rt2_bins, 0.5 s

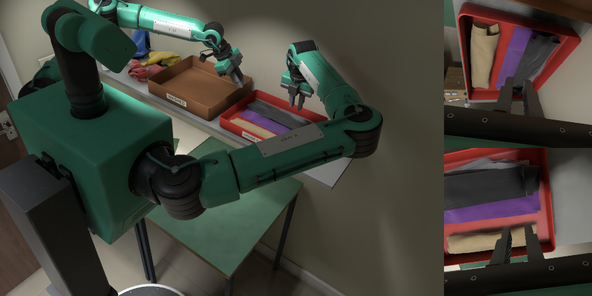R 688 -221 1313, 17 1 -99, 0 -100 -1, 21. L 678 8 1319, 27 -44 -85, 96 13 24, 16. Base. Camera -263 -590 1960, 61 44 -66, 60 -80 3

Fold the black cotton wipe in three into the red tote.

0 126 130 133 128 130 128 207 125 128 134 121 127 128 219 128 128 128
